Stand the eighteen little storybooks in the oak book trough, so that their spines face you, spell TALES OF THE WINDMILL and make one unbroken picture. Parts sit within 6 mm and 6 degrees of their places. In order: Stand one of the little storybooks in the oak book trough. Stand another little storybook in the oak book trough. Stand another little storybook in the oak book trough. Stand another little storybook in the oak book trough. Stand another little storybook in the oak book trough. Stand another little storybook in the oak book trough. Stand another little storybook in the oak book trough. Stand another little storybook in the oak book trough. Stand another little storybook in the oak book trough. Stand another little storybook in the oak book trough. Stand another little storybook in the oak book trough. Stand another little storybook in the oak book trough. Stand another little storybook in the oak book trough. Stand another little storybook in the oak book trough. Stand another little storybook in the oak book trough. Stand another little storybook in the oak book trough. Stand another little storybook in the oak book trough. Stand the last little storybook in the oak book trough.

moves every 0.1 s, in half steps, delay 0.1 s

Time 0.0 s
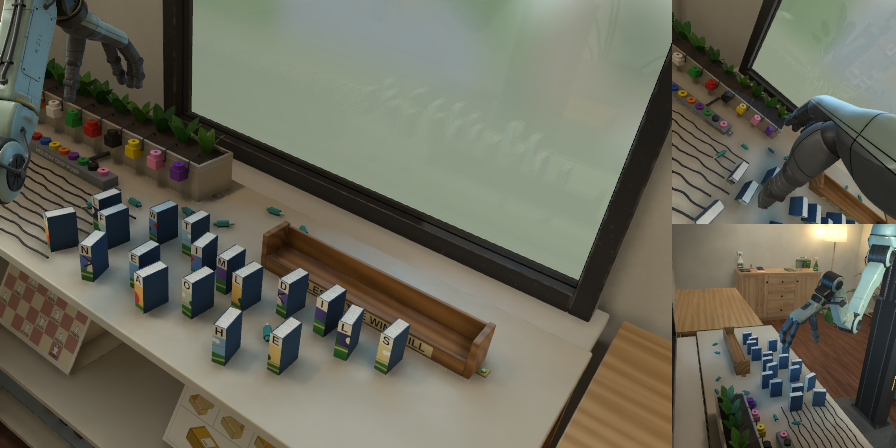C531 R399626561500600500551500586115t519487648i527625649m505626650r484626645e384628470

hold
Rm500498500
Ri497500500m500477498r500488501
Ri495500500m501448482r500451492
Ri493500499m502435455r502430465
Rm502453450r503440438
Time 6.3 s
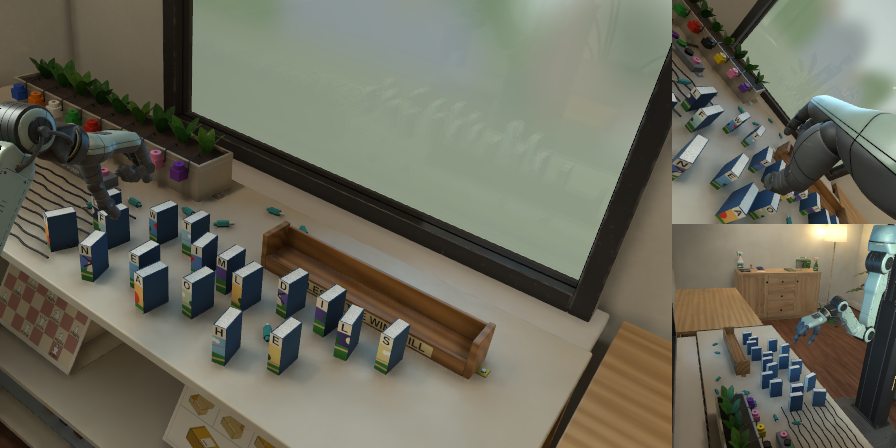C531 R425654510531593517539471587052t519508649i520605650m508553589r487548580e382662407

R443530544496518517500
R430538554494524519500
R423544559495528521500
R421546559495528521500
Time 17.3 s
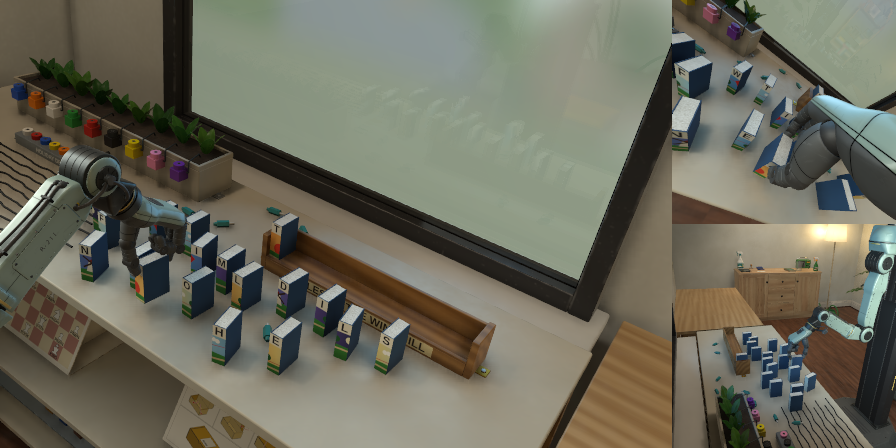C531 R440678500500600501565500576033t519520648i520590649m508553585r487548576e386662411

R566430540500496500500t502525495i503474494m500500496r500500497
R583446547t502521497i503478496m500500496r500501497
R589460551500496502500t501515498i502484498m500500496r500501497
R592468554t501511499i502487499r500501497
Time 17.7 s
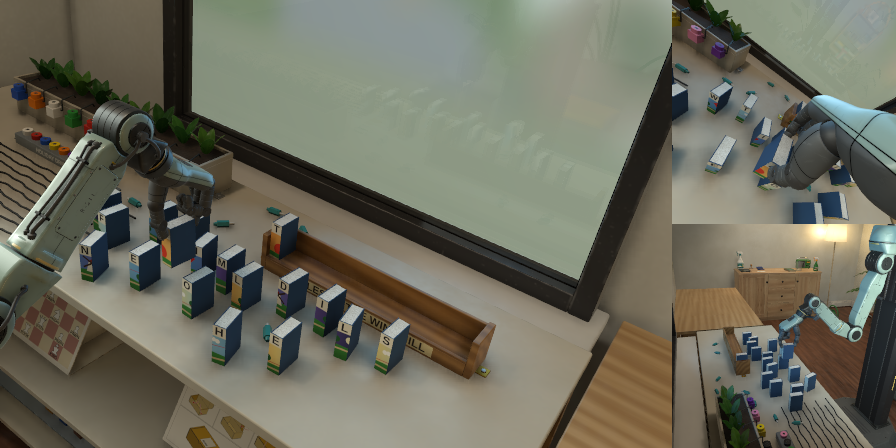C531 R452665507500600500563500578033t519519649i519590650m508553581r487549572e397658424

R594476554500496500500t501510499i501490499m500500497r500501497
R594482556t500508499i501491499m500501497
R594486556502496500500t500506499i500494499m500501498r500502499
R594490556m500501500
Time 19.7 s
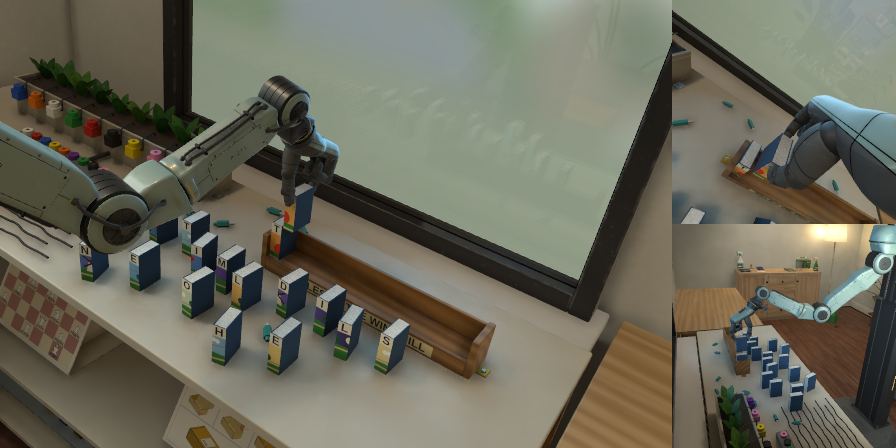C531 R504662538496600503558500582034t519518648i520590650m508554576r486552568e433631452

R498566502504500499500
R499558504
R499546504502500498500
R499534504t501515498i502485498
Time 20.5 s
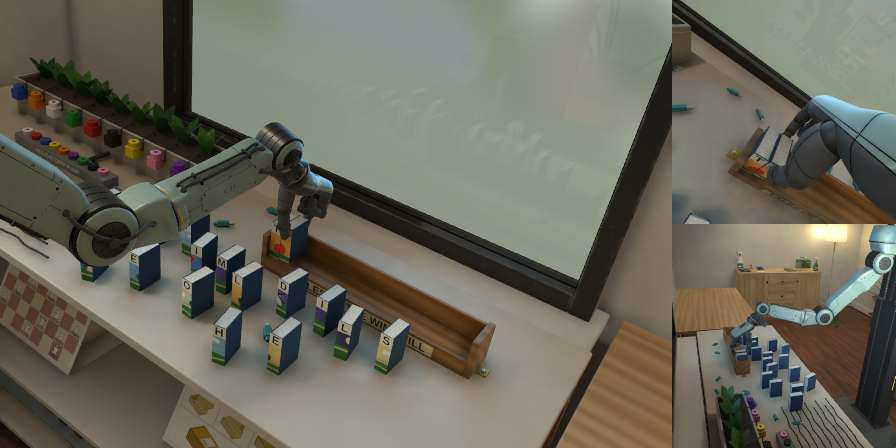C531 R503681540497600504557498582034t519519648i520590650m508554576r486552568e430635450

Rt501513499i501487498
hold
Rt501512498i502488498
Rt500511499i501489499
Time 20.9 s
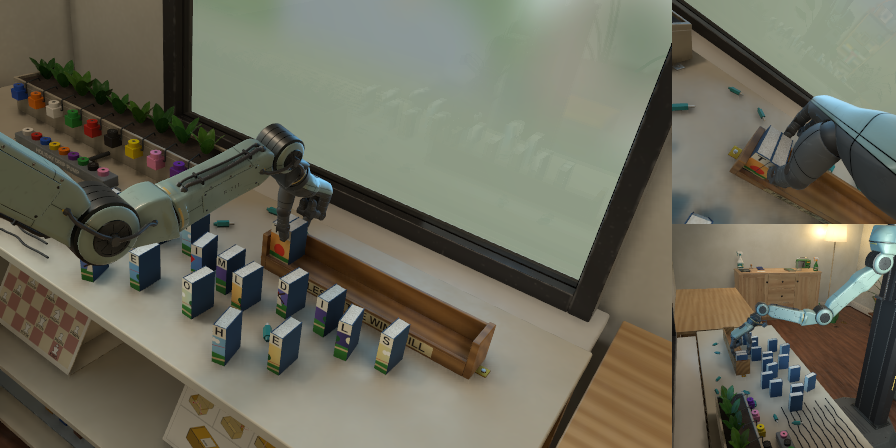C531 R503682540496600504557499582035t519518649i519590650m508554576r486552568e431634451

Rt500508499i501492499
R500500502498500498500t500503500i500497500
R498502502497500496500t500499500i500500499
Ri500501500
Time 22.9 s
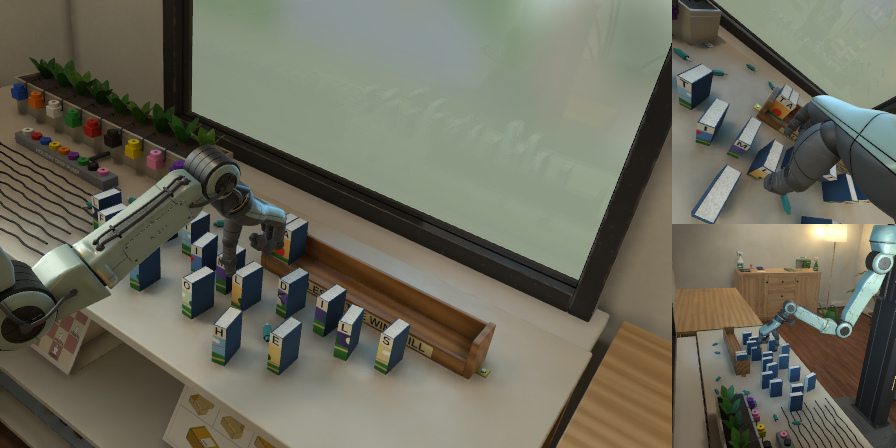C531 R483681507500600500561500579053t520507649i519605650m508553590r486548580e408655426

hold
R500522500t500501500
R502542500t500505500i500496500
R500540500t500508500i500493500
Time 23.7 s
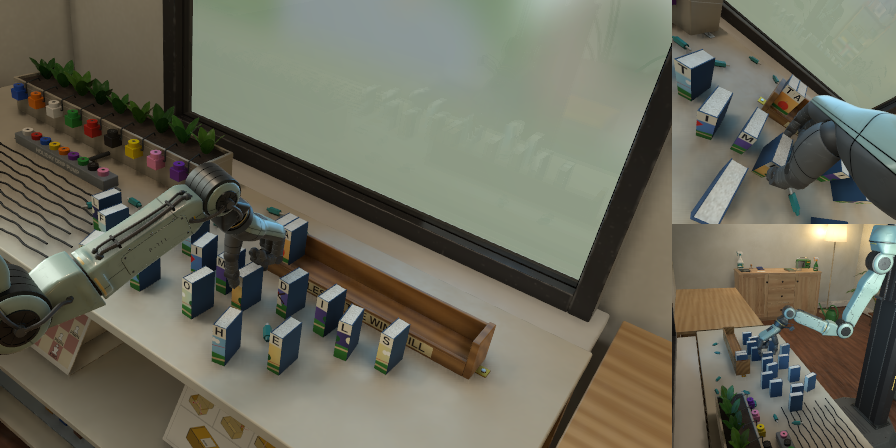C531 R483689507500600500561500579036t520519649i519594650m508553590r486548580e407656425

R500496500t502526495i504474495m500500496r500500496
R500482500t502534492i504467492
R500462500t502532492m500500496r500500497
R502438502t503533492i504468492m500500496r500500497
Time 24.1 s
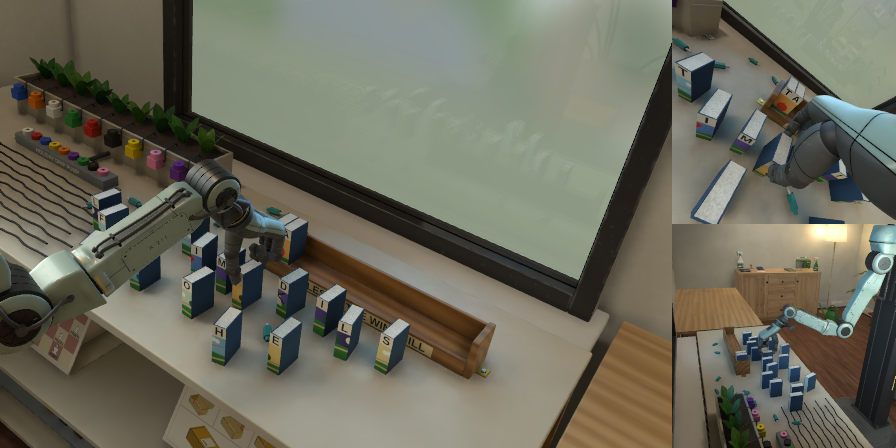C531 R483687507500600500561500579032t519521649i520592650m508553586r486548576e407656425

R504416503500498500500t503528494i504472494m500500496r500500497
R512406513t502524495i502476495m500500496r500501497
R524408525500498502500t502519497i501480497m500500496r500501497
R538420539500498502500t502516497i501483497r500501497
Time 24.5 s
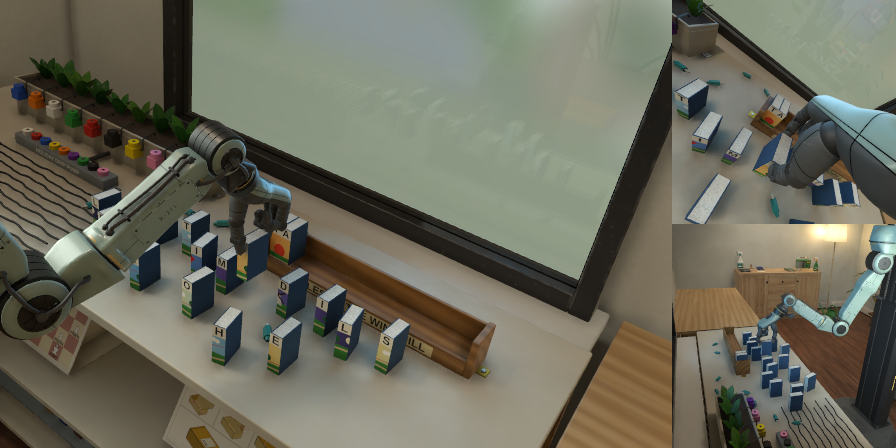C531 R485669509500600500561500579032t520521649i520592650m508553580r486549572e412653430

R551434552500496502500t501513498i502486498m500500497r500501497
R561456563502496502500t501511499i502488499m500501497r500501497
R566474568t500510499i501489499r500501498
R566492568502498500500t500512498i501488498r500502499
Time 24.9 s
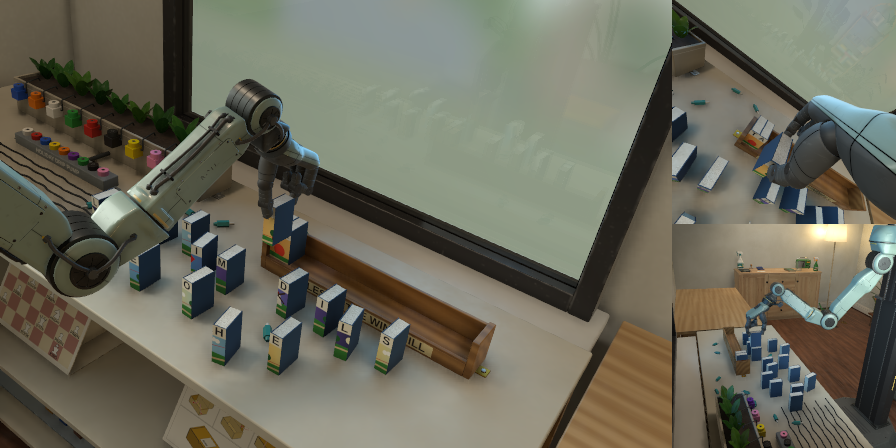C531 R496656521498600501559501581034t520520649i520592650m508554576r486550568e426642442

R561502565502498500500t500514498i501487498
R547510548t501513498
R533510532t501515498i502486498
R516506516t501516498i502485498
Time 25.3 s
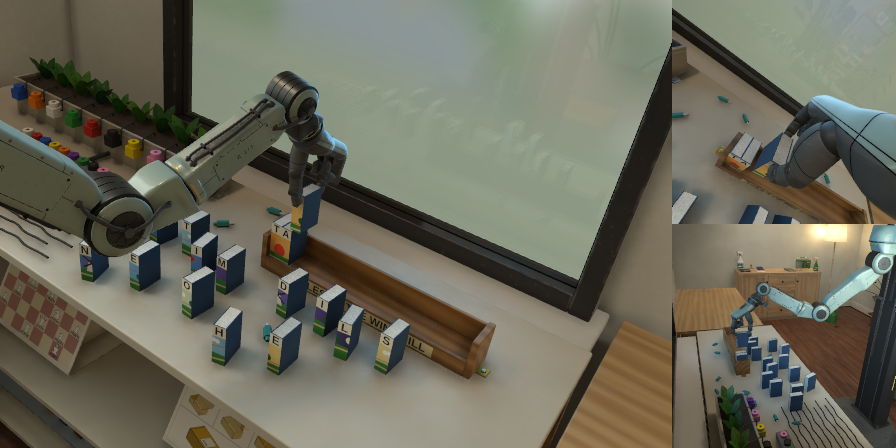C531 R508657533497600500558501582034t520520649i519592650m508554576r486552568e436630451

hold
hold
hold
R498516498
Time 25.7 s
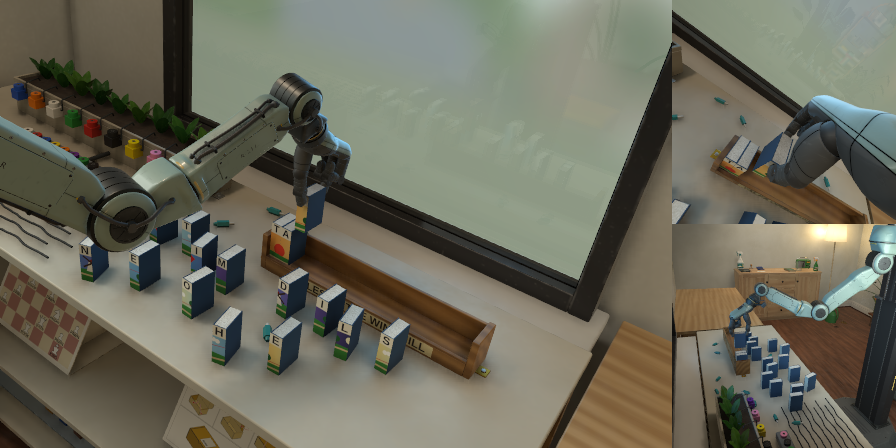C531 R509657534498600501558500581033t520520649i519592650m508554576r486552568e437628452

R498534498502498502500t501514498i502486498
R498552500
R498564500
R498566502502500500500
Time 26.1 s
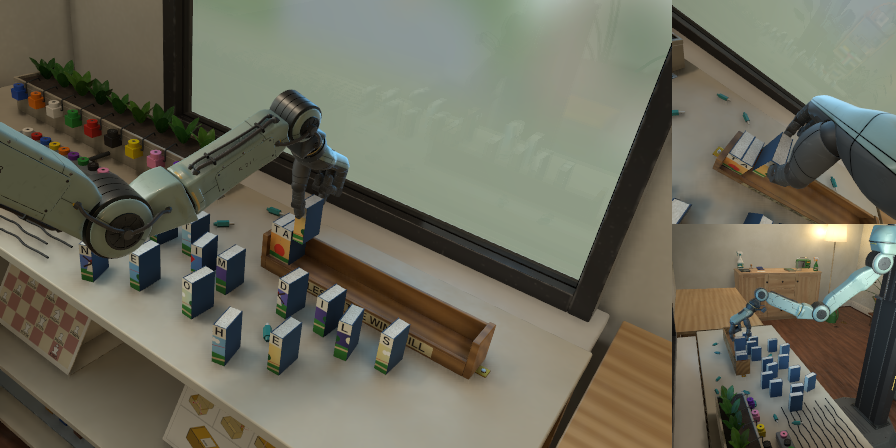C531 R509668534497600502557500582034t520520649i520592650m508554576r486552568e435631450

R501558504
R501546504502500498500
R496536503
R494526503
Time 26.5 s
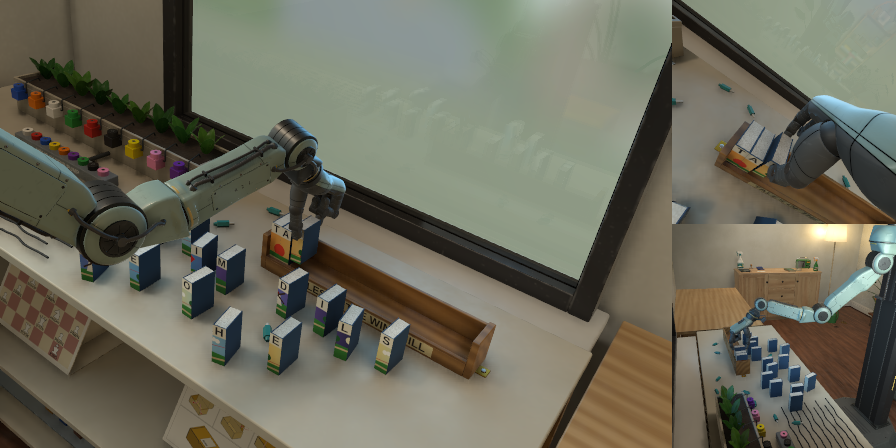C531 R509679535498600503557499582034t520520649i520592650m508554576r486552568e433633449

R496514503
R498506502498502500500
R500504500
hold
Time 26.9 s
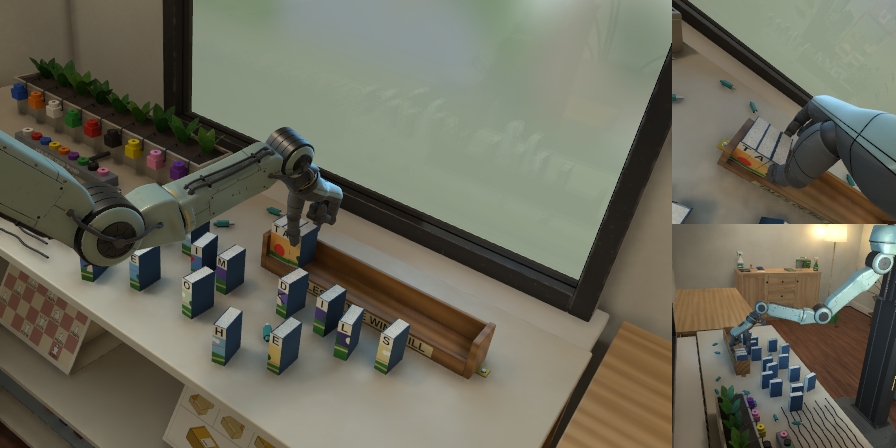C531 R508682536497600502558500582034t520520649i520592650m508554576r486552568e433633449

hold
hold
R498500502498498500500t500507499i501493499
R496502503498498498500t501500500i500499500
Rt500499500i500501500
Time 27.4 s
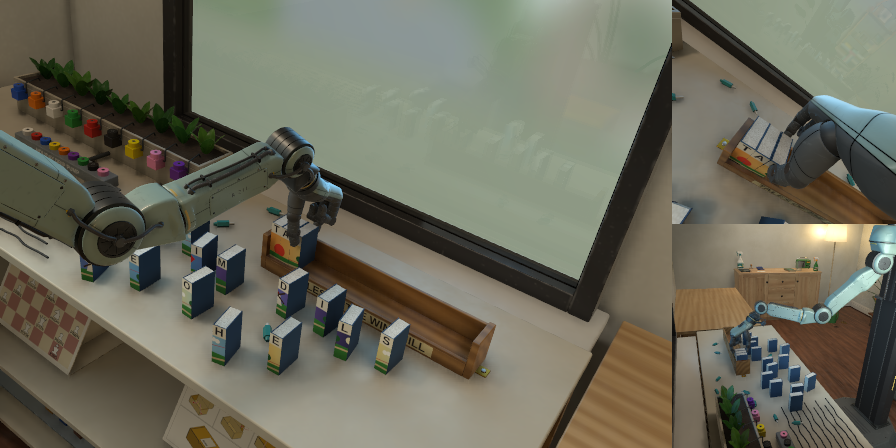C531 R508682536497600502557500582034t520520649i520592650m508554576r486552568e433633450

R498498500
R498490500t500499500i500501500
R500480500t500499500
R499460496t500495500i500505500m500500501r500500501
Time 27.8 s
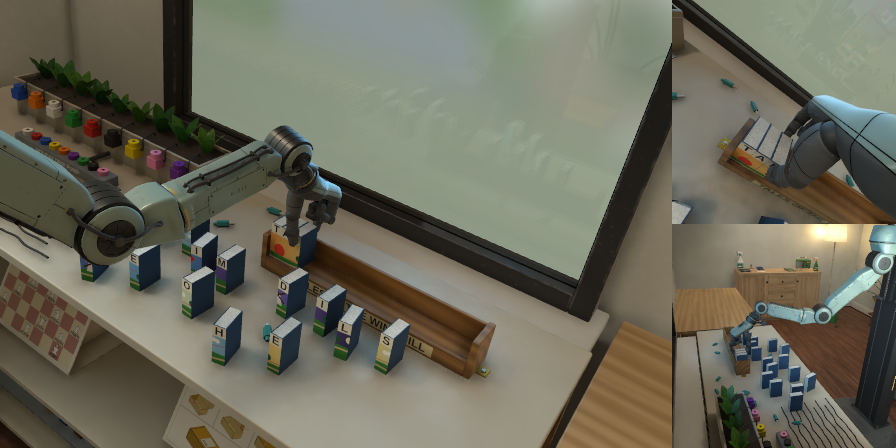C531 R508680536498600501557500582037t520518649i519594650m508554576r486552568e433633450

R498446486t500491500i500508500m500499506r500498505
R498460452t500490500i500510500m500498509r500499506
R495486418m500498509r500499506
R493504402498498500500i500503500m500500507r500499506
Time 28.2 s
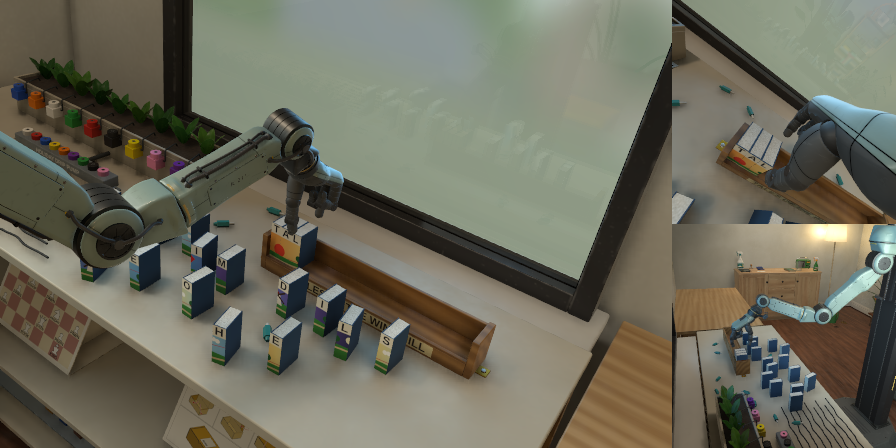C531 R508672529499600501557500582049t520509649i519603650m508552583r486551573e431638444

R493510400m500501505r500498505
R493514400r500498504
R495516400498498500500
R493518402
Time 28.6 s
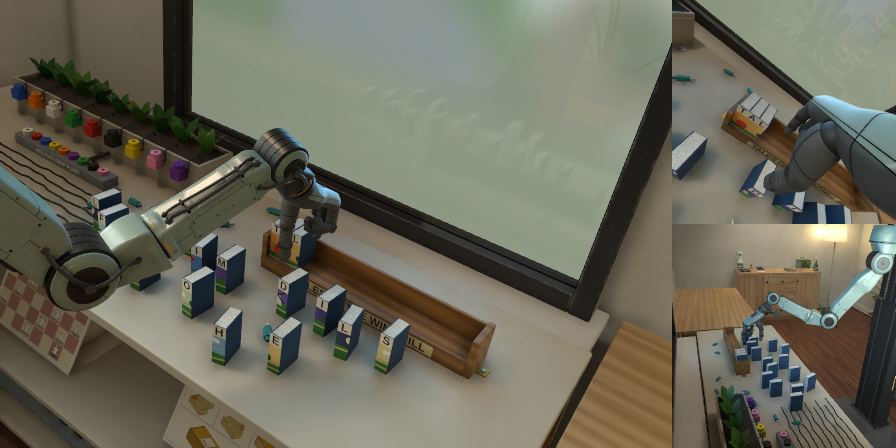C531 R506673510499600501557499582052t520507649i519605650m508553589r486549578e427644435

R493520402498498500500
R493520402498498500500
R493520402498498500500
R496520406
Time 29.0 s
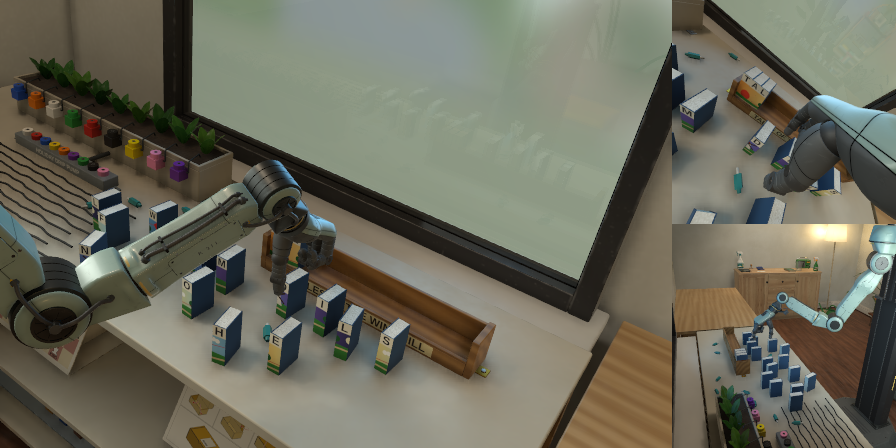C531 R505677488500600501555499583053t520507649i519605650m508553589r486548579e421651423

R495520414
R495516434498498500500
R498512456
R499504478
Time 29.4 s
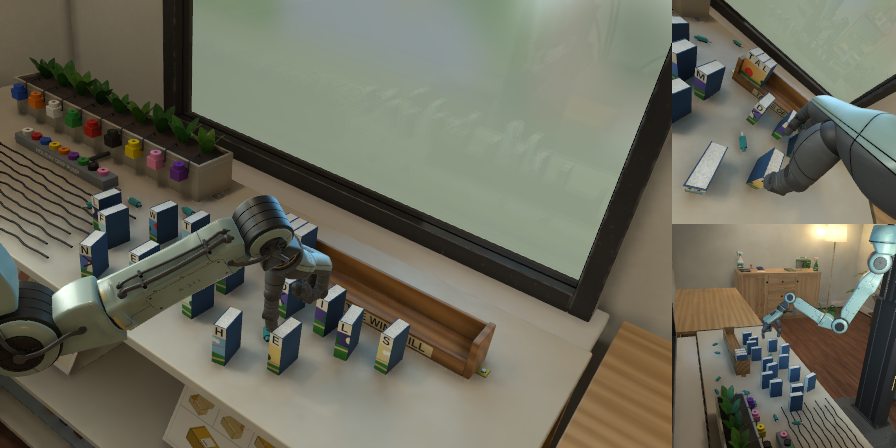C531 R504681470500600501554499584053t520507649i519605650m508553589r486548579e416655414

R499502494
hold
hold
R500522500t499501500i500499500
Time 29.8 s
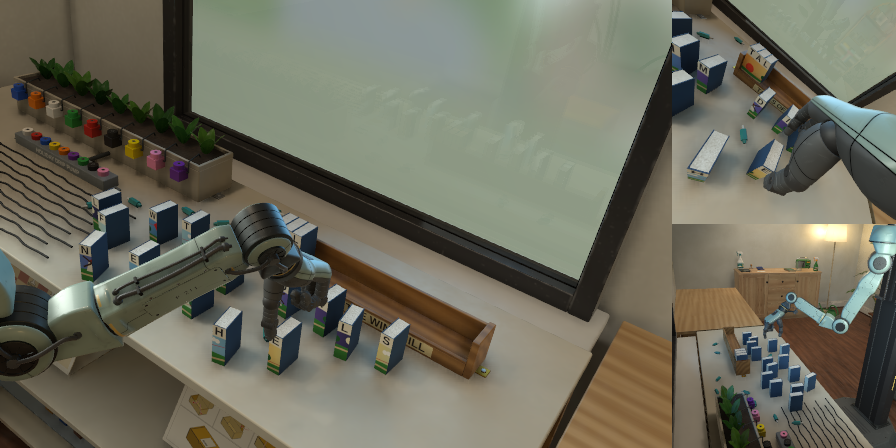C531 R504681467500600500554500584053t520507649i519605650m508553589r486548579e415655413

R500542500t499505500i500495500
R500538500t500508500i500492500
R500522500t500511500i500490500
R500510500t500511500i500490500
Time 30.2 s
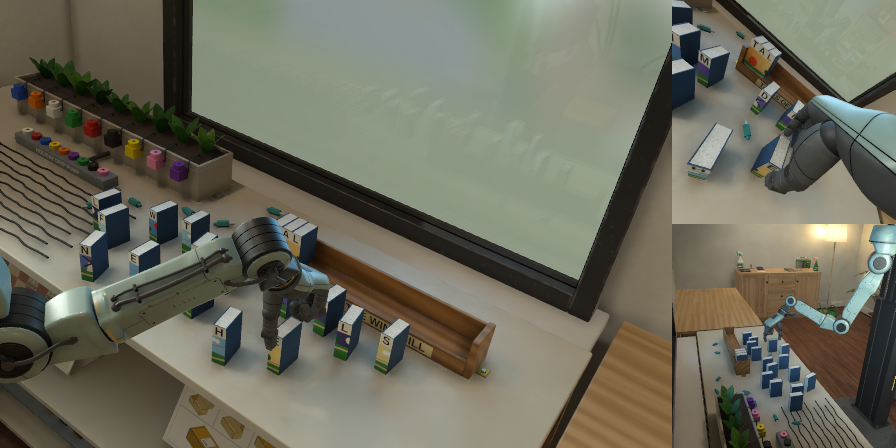C531 R504688467500600500554500584044t519513649i519599650m508553589r486548579e414656413

Rt500507499i501492499m500500499
Rt501518497i502481497m500500496r500501497
R500498500t502530493i504470493r500500496
R500482500t503533492i505467492m500500496
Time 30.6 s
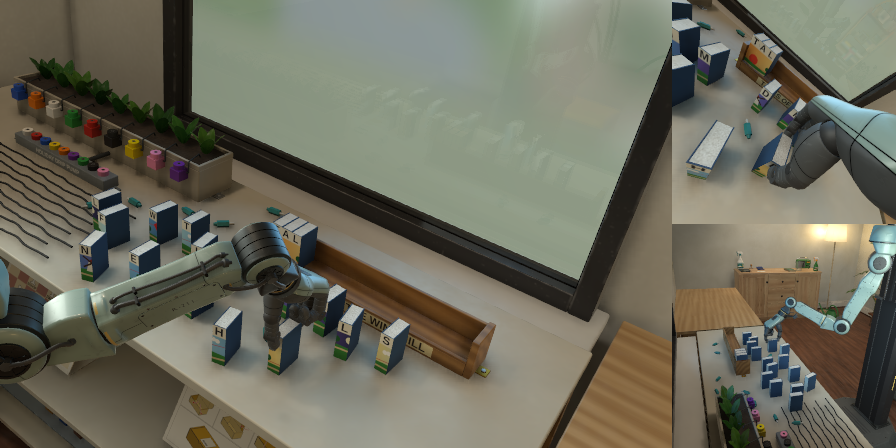C531 R504689467500600500554500584034t519519648i520592650m508553588r486549579e413656413

R500462500t503534492i505465491m500500496r500500497
R501438504t503531493i504468492m500500496r500500497
R502422512500502502500t503528494i503472493m500500496r500501497
R506418531t503523496i502478496m500500496r500501497
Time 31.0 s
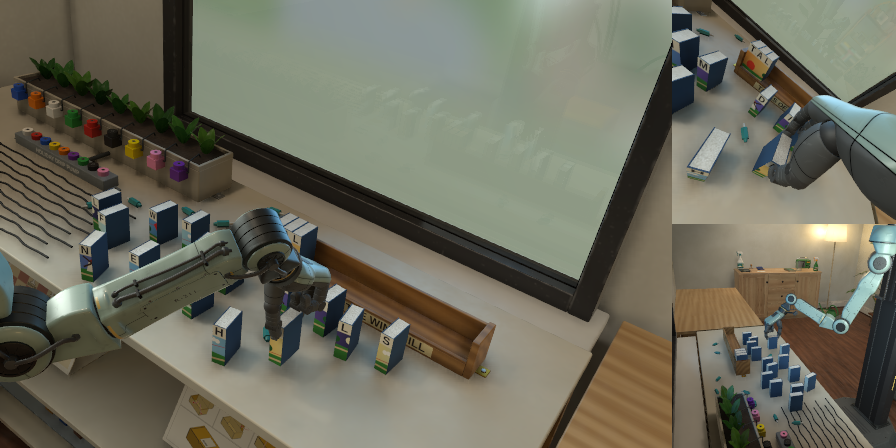C531 R504682467500600500554500584032t519520649i520591650m508553582r486549574e416655413

R509424555t502518497i501482497r500501497
R512440573t502515498i501485498m500500497r500501497
R515454585500502502500t501512498i501487498m500501497r500501497
R516466591t501511499i501489499
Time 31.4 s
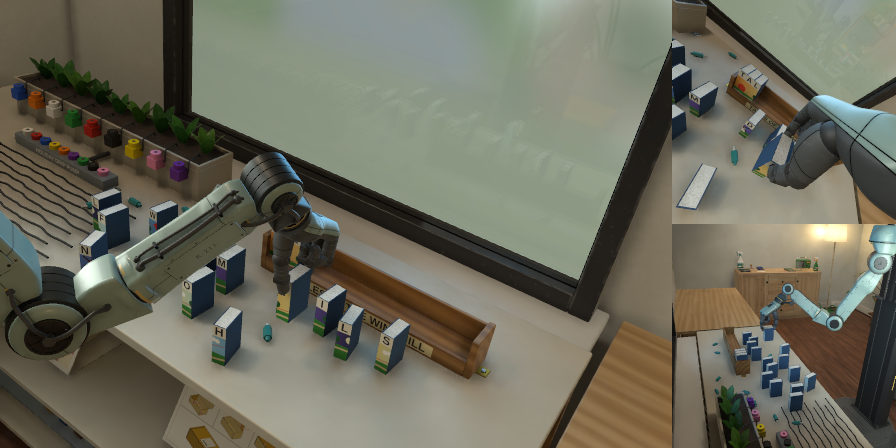C531 R506664481499600500555501584033t520520649i520591650m508553578r486550570e427648423

R517474595502502500500r500501498
R517480595502502500500t501513498i502487498r500501499
R517484597502502500500t501514498i502486498
R517490597
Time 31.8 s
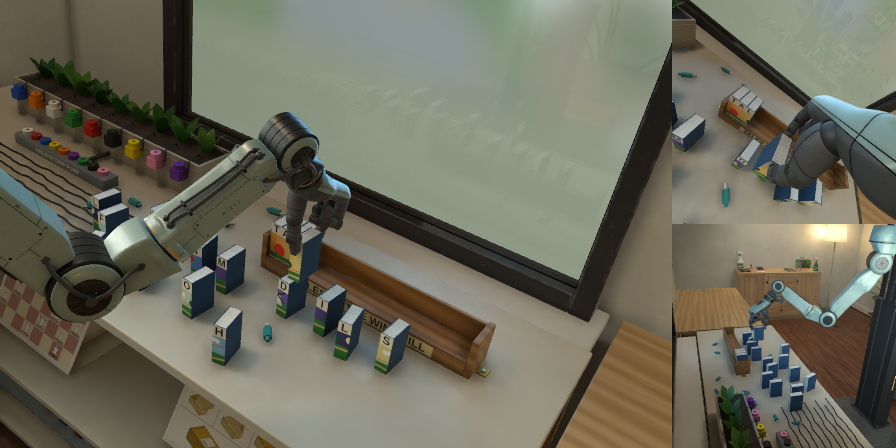C531 R509659499498600500556501583034t520520649i519592650m508554576r486551568e432642432

R517494597502502500500t501515498i502485498
R516496593t501516498
R513496585
R511498565
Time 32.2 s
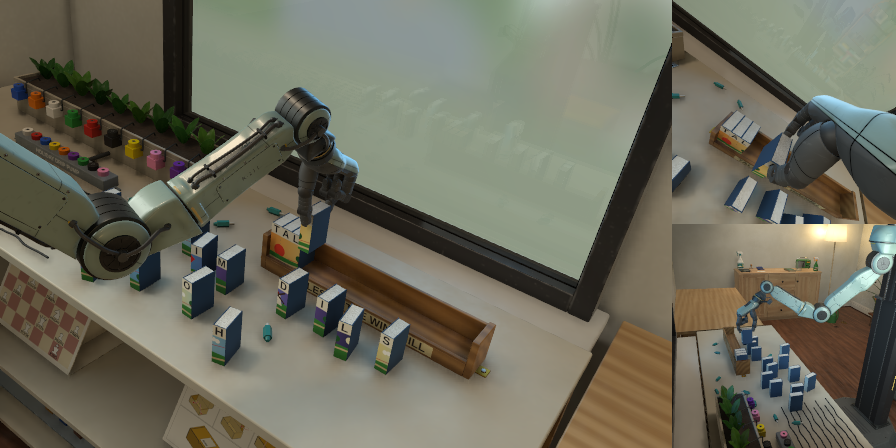C531 R513658520497600500557502582034t520520649i520591650m508554576r486552567e438633445

R508500543
R505500522
Rt501514498
R502500498502502500500
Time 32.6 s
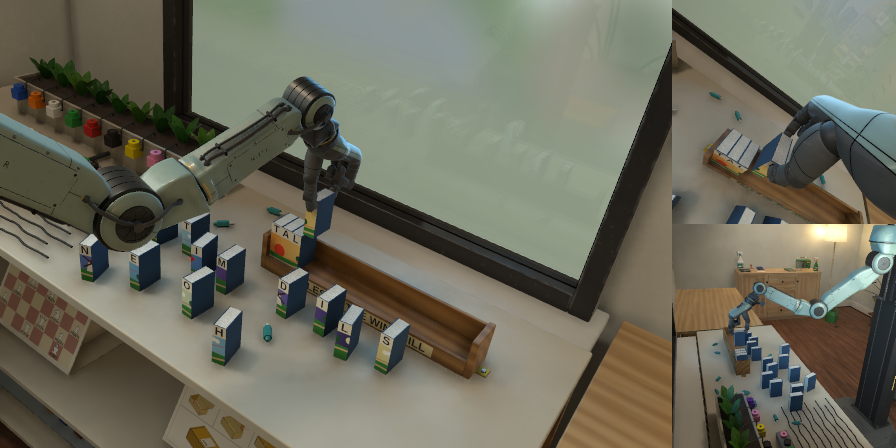C531 R514658531497600500557501582034t520520649i520592650m508554576r486552567e440627451

hold
hold
R500514498502498500500
R500532498
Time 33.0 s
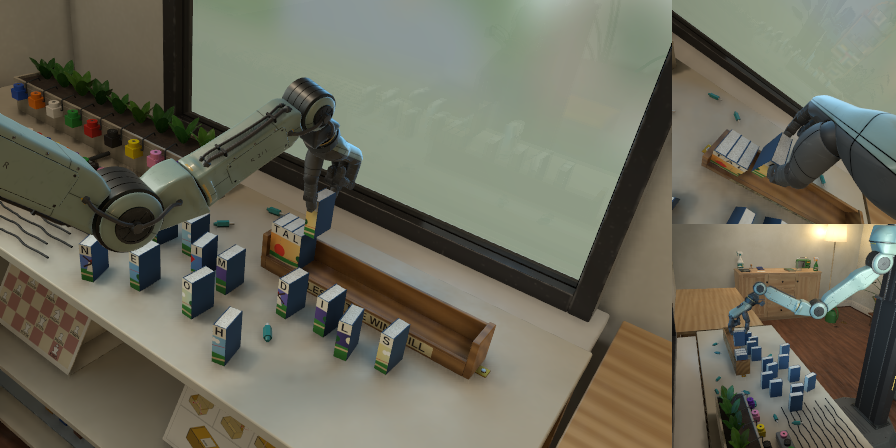C531 R515658531498600501558500581034t520520649i520592650m508554576r486552567e440627450

R498552498502500500500
R498562500
R498564502502500498500
R499560504
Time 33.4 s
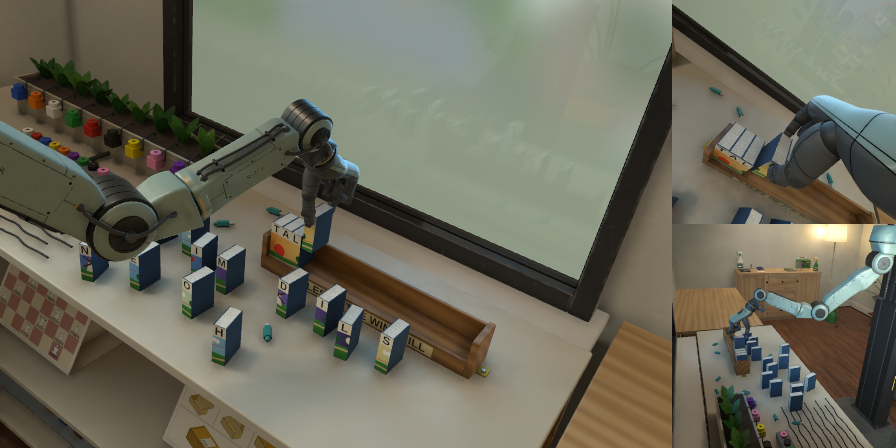C531 R515668530498600502557499582034t520520649i520592650m508554576r486552567e438630448

R499548504
R499534504
R497524504
R496516503
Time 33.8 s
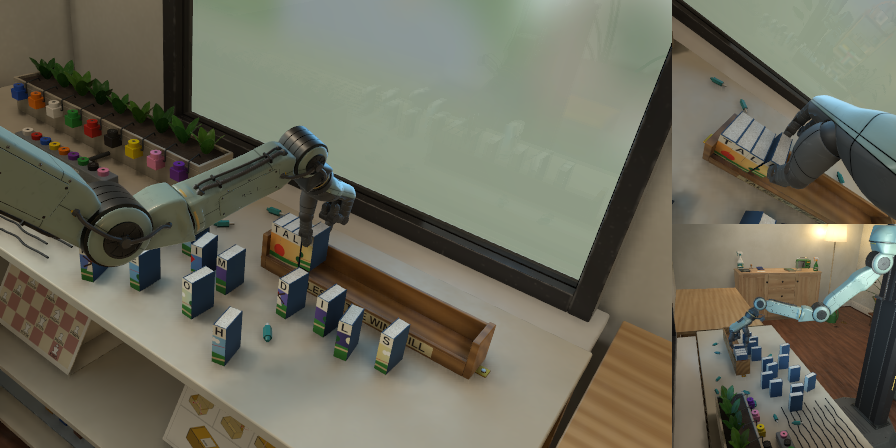C531 R514679532498600503557499582034t520520649i520592650m508554576r486552567e436632448

R498508500500500500500
R500504500498500502500
hold
hold
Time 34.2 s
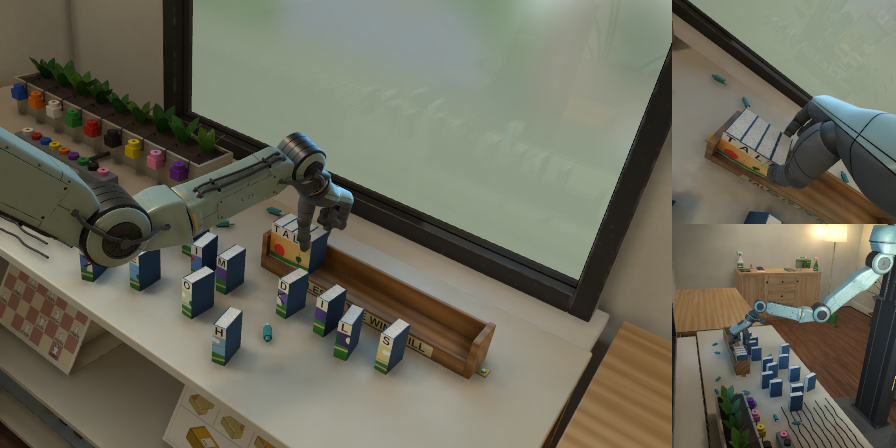C531 R514682532498600502557499582034t520520649i520592650m508554576r486552567e436632448

hold
R498500500498500498500t501511499i501489499
R496500501497500496500t500504500i500496500
Rt500499500i500501500
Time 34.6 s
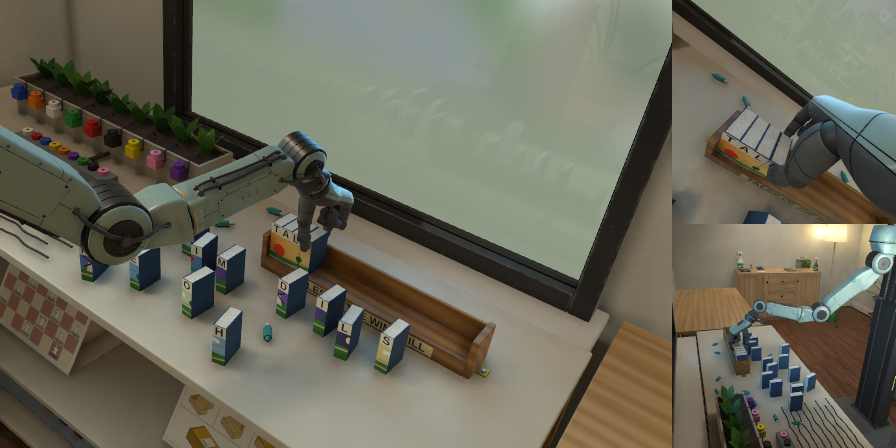C531 R514682532498600501557500582034t520520649i520592650m508554576r486552567e436632448

hold
R500492500t500499500i500501500
R500478500
R501456496t500497500i500503500
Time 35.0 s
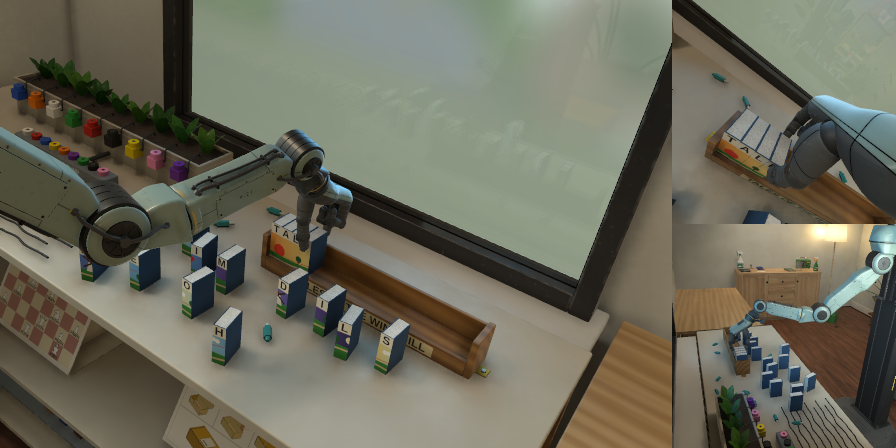C531 R514680532499600501557500582037t520518649i520594650m508554576r486552567e435632448

R502444486t500493500i500506500m500499504r500499503
R512454454t500491500i500509500m500500507r500499506
R522476420500498500500t500492500i500509500m500500507r500499506
R526490404m500500507r500499507
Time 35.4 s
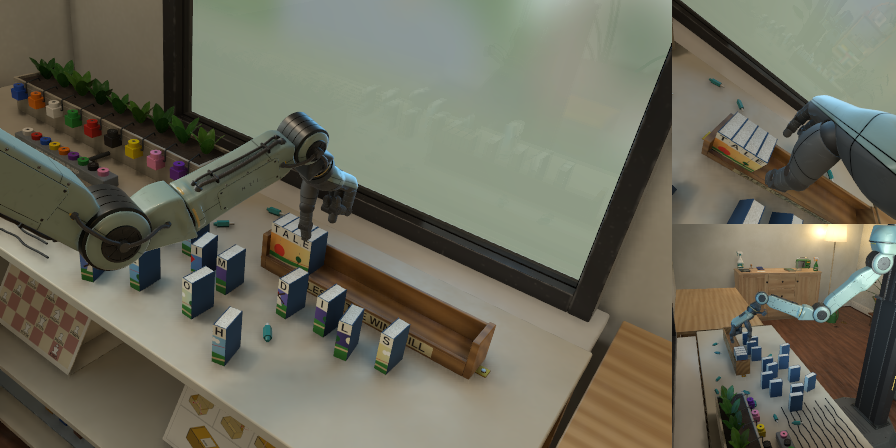C531 R515670525500600501557499582048t520511649i520601650m508553581r486550572e436633446

R525494402498498500500m500499506r500499506
R524498404498496500500m500499505r500498505
R526502404
R525502402498498502500m500500502
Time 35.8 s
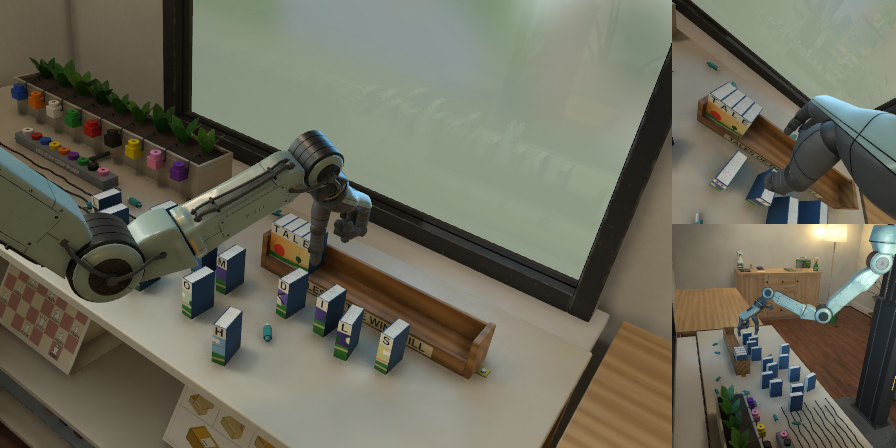C531 R521669504500600501555499583052t520507649i520605650m508552588r486549579e437638435

R525502402498498502500
R525502402498498500500
R526504404498498500500
R524504408498498500500
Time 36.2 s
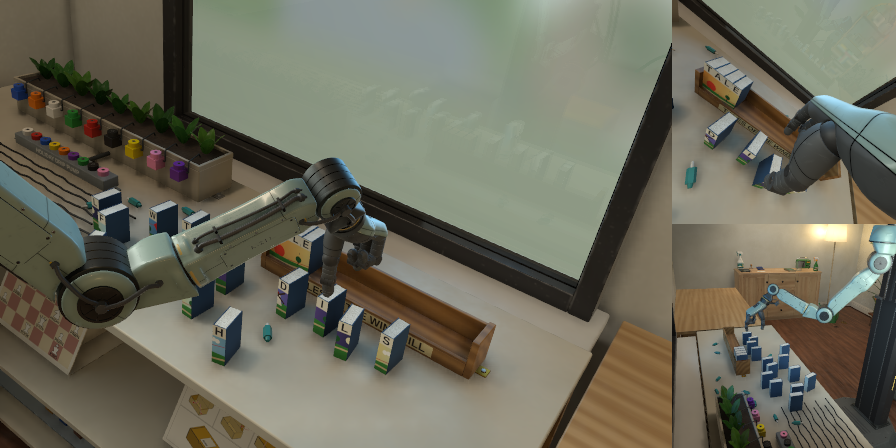C531 R527670479500600501554500584052t520507649i520605650m508553590r486548579e439641423

R521504416498498500500
R516504435
R512502456
R505502477
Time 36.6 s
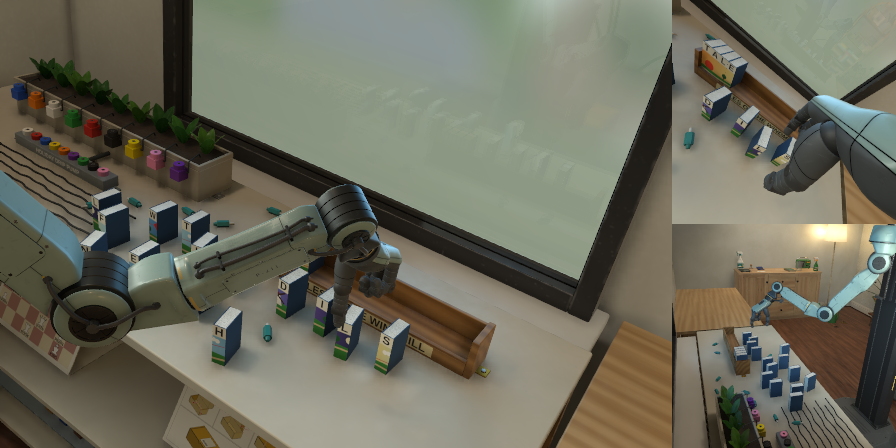C531 R531671465500600500553500585052t520507649i520605650m508553590r486548579e440641417

R501500494
hold
hold
B501500500
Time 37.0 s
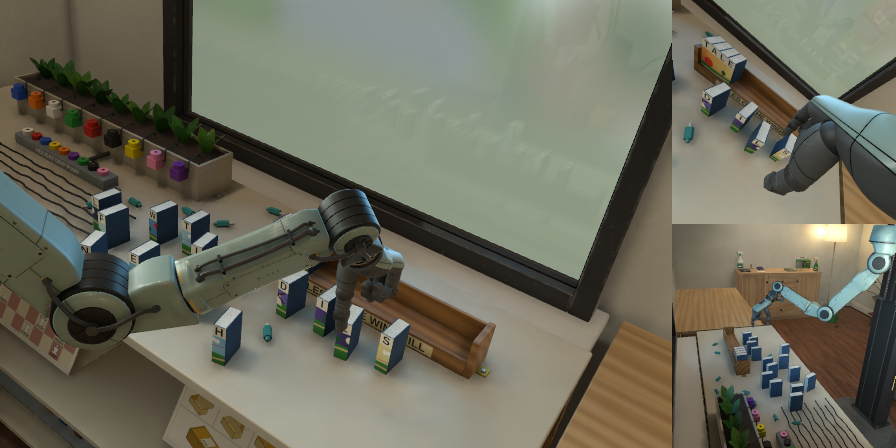C531 R531671464500600500553500585052t520507649i520605650m508553590r486548579e441641416

B508500497
B521500491
R503502504500498500500 B535500485
B543499481
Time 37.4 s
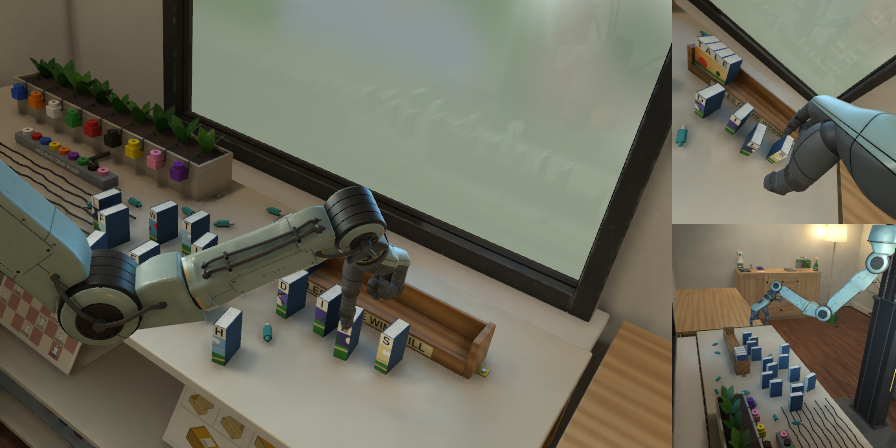C531 R535670465500600500555500584052t520507649i520605650m508553590r486548579e443641419

B545499480
B541499483
B531500488
B516500494
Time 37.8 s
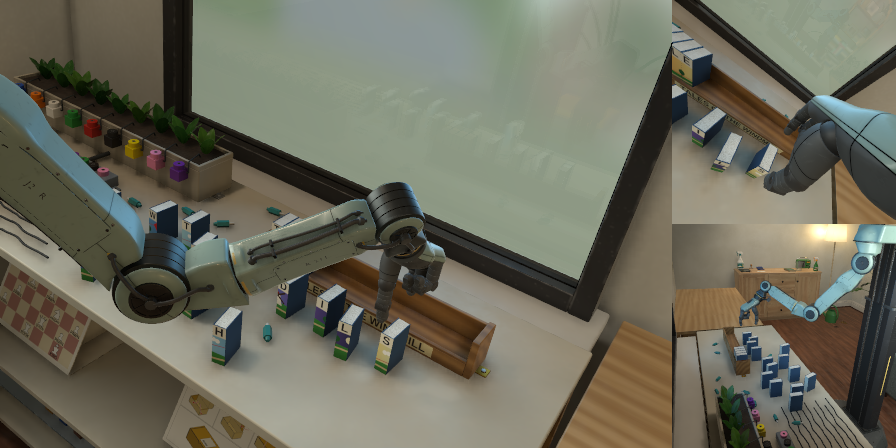C531 R551671473500600500559500581052t520507649i520605650m508553590r486548579e455641431

hold
hold
hold
hold
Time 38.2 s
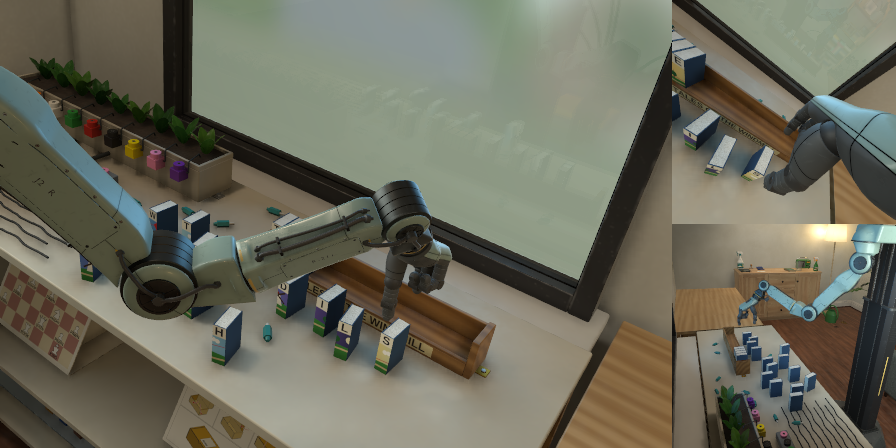C531 R552670473500600500559500581052t520507649i520605650m508553590r486548579e458641433

hold
hold
hold
R498502498
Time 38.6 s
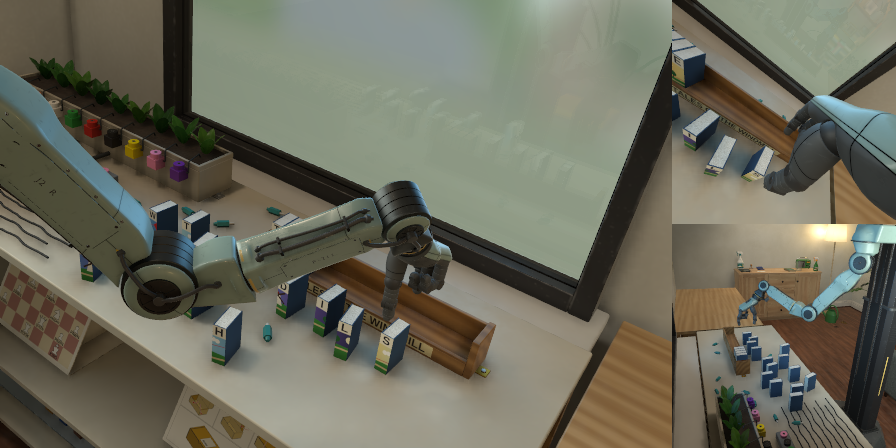C531 R552671473500600500559500581052t520507649i520605650m508553590r486548579e458641433

R500522500
R500542502
R500548502
R500542500
